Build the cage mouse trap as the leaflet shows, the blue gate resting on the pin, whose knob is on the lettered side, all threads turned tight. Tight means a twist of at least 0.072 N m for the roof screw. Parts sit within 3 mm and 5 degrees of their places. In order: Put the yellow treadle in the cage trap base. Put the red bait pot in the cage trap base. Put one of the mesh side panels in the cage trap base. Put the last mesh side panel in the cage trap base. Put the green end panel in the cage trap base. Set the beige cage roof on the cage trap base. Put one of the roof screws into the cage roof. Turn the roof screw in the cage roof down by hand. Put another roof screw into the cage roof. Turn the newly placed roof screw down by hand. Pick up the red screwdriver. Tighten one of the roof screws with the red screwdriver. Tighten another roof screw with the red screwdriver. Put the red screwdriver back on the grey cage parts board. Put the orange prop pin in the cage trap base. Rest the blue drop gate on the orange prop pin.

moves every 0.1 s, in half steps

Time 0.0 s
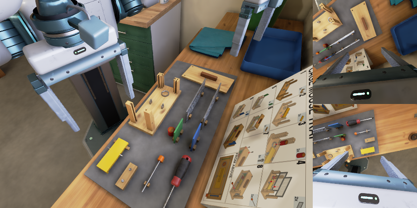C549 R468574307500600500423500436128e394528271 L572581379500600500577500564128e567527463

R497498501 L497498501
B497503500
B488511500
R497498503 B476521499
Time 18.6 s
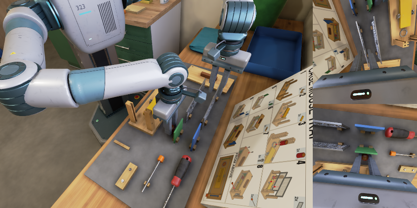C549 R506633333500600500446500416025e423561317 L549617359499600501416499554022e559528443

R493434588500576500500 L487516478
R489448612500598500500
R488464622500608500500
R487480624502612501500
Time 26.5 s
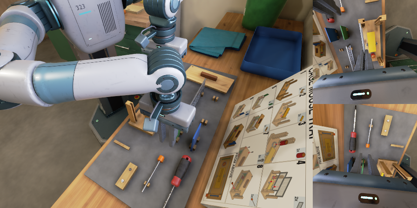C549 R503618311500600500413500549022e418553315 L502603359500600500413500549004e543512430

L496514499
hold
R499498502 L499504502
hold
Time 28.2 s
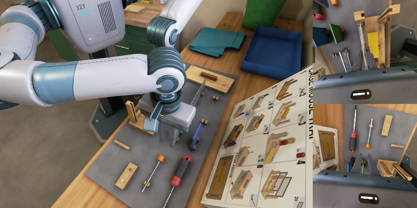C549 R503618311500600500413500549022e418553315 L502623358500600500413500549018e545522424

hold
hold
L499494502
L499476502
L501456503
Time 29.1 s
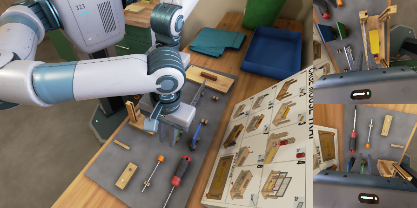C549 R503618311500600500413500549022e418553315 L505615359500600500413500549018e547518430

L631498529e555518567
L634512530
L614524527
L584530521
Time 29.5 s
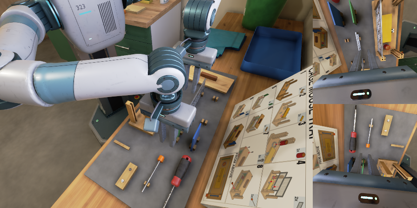C549 R503618311500600500413500549022e418553315 L525615363499600500413499549022e556521441

L549524513
hold
hold
hold
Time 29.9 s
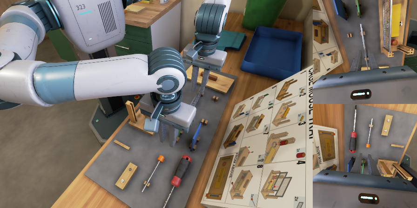C549 R503618311500600500413500549022e418553315 L534618365499600500413500549022e558524443

hold
hold
L498514499
L497530497
L496544499
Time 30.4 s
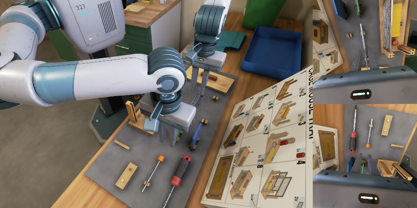C549 R503618311500600500413500549022e418553315 L534620365500600500413500549022e558525442

L498544499
L497532501
L499516502498502499478
hold
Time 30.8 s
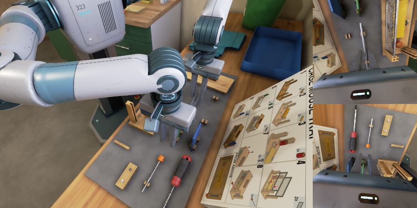C549 R503618311500600500413500549022e418553315 L534626365500600500413500549010e558528441

hold
hold
hold
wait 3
L497494501
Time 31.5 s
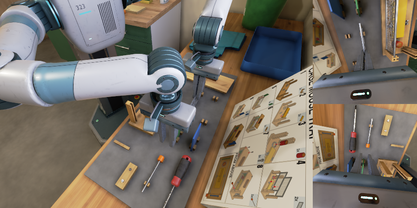C549 R503618311500600500413500549022e418553315 L534626365500600500413500549004e559529441

L497468501
L495434502e490464504
L478396506
R498496506 L454374512501500498500
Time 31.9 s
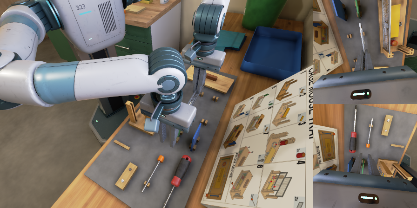C549 R503618311500600500413500549022e418553315 L532616365500600499413500549004e558524443

R509494521 L416376520
R521494543 L386392527
R537492569 L360422532e454434481
R546494585 L345448531e446442468
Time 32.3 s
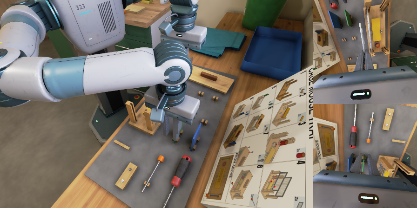C549 R507618318500600500413500549022e421552316 L514599369501600499413501549004e552511443

R544498583 L337478525e439454448
R536504566 L338500517e434468435
R520504541 L364520501e438488428
R509504521 L394530490e448504432
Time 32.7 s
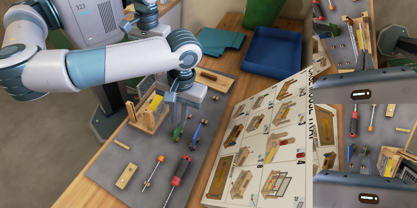C549 R513618328500600499413500549022e428552319 L490599371501600500413501549004e541504434

L437526485e469512453
L469514492
hold
hold
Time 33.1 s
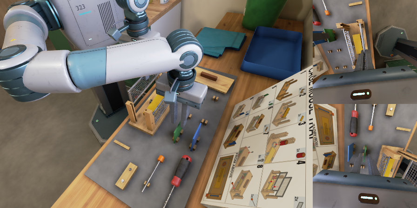C549 R513618328500600500413500549022e428553320 L484602369500600500413500549004e537505428

hold
hold
hold
R498514499 L498504499
R498530499502498501500 L496510499499498502500
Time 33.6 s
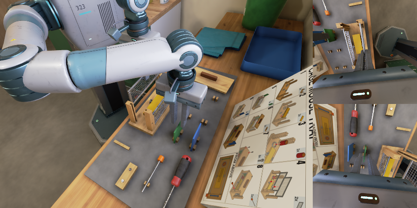C549 R513619328500600500413500549022e428553320 L484603369500600500413500549004e537505428

R498544499 L496514499
R500546500 L498514499
R499532502 L498510499
hold
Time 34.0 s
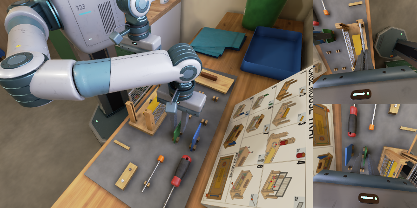C549 R513626328500600501413499549022e428557320 L484605368499600500413500549004e537506427

hold
R499498502
R499498502500500500478
L499498502
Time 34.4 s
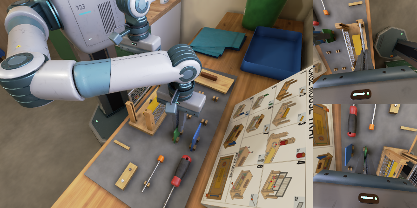C549 R513627328500600500413500549004e428558319 L484605368500600500413500548004e537506427

hold
hold
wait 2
L499524502
L499552502
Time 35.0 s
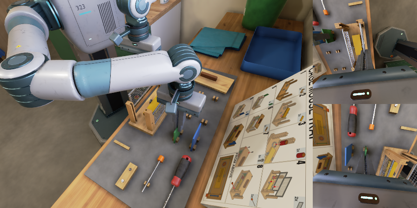C549 R513627328500600500413500549004e428557320 L484607368499600500413500548004e537507427

L499576502
L499582502
L499572502e500538472
L499554504
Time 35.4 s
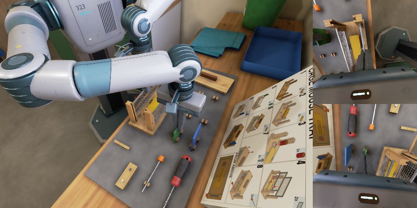C549 R513627328500600501413499549004e428557320 L484620368499600500413500549004e538513423

L499532504
L499514504500500500514
hold
hold
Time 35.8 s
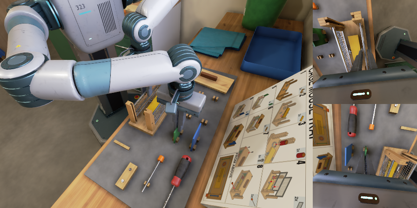C549 R513627328500600500413500549004e428557319 L484623369499600500413499549018e538515421

hold
hold
hold
L498494499
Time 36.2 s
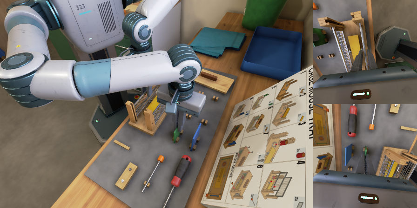C549 R513627328500600500413500549004e428557319 L484623369499600500413499549018e538515421

L499476502
L503454503500498500500
L523446513500486500500
L549450528500470500500
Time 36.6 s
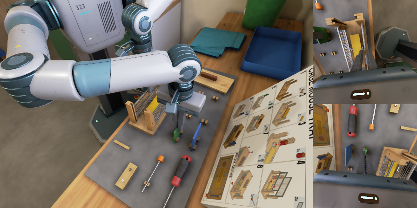C549 R513627328500600500413500549004e428557320 L485616369499600500411500545018e538512423

L588460548500448500500
L621468564500430500516e563472607
L644478577500416500500e569476624
R499492502 L652486583500410500500e566484632
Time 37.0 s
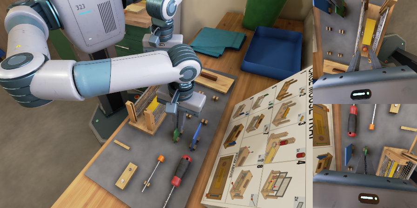C549 R513627328500600501413500549004e428557319 L505612379499600499400499508034e547507440

R499468502 L654494583501408498500e571506634
R498434506500496500500 L654502583503408499500e577538635
R496398522498484499500 L654512583503408499500e583568632
R494380547500466500500 L653524581503408499500e579586631
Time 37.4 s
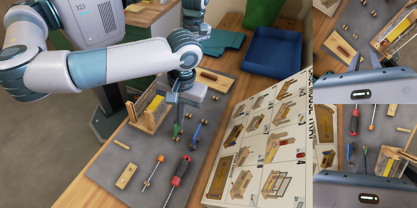C549 R513616330500600500411500545004e428553320 L530612393499600499410499457034e560511463

R491382582500440500500 L649542579501412498500e567594622
R487400613500418500500 L638558575501418498500e556604607
R482428635500400500500 L606572558501436498500e541594575
R481452643500392500500 L572576540501456498500
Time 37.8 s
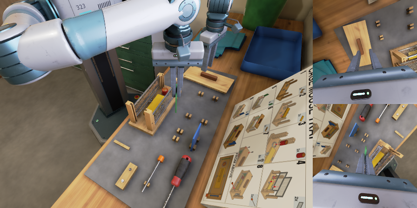C549 R511601348501600499400501501004e430543322 L551622404499600499437499423034e570526483

R480474647501388503500e537486526 L537558521
R479488649501388503500e548492532 L514530508501490498500
R480502652501388503500
R481512650502390501500 L497500501
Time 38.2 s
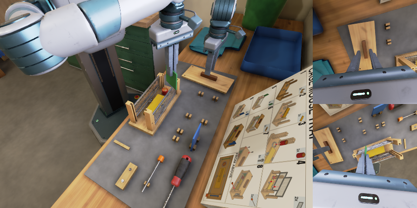C549 R508599372500600499419499441004e436541326 L555628406499600500442499418034e572532485

R485518630502404501500
R487522602503424499500
R490516563502452501500
hold
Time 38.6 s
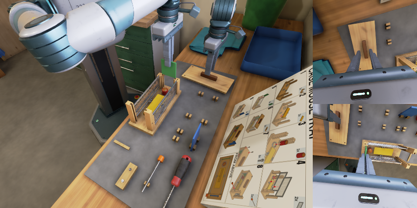C549 R507602388500600500450500413004e444544331 L555628406499600500442499418034e571532485

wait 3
R497498501
hold
hold
R496498500 L496496499
hold
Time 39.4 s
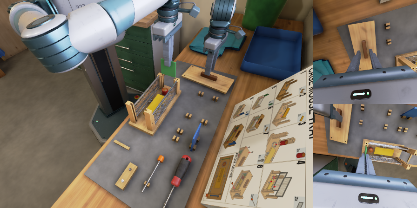C549 R506602388499600500451500413004e444544332 L555628406499600500442499418034e571532485

hold
hold
hold
R498504499 L498514499
R498510499 L498530499501500498500
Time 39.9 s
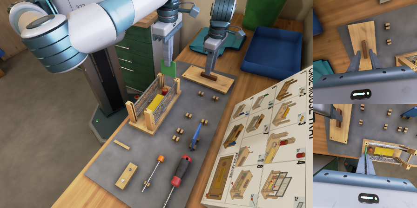C549 R506603388499600500451500413004e444544332 L555629406499600500442499418034e572532485

R498516499 L498544499
R498516499 L498542499
L498530499
hold
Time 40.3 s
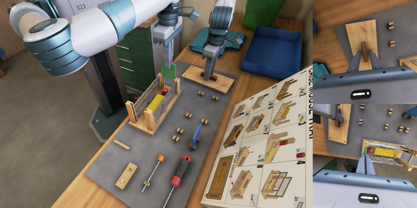C549 R506605388499600500451500413004e444546332 L555635406500600500442500418034e572535482

R497500501499500497500
hold
hold
L497498501500500500466
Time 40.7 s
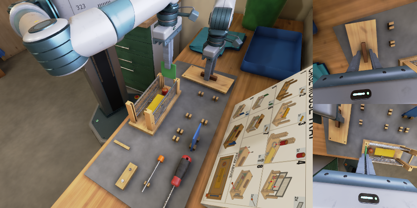C549 R507605388500600500451500413004e444546331 L555635406500600500442500418034e572536482

hold
Le503510499
hold
hold
